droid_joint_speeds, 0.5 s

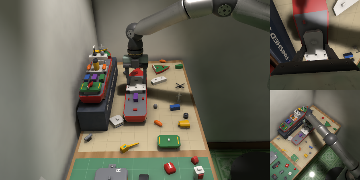R joints -1 62 -23 59 32 65 67, 716 -86 77, 2 15 -99, -100 3 -1, 65. Torso joints 513. Camera 660 850 649, 6 -83 -55, -100 -3 -6

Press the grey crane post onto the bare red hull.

[0.07, 0.00, -0.09, -0.11, -0.29, -0.24, -0.53, 0.70, 0.000]
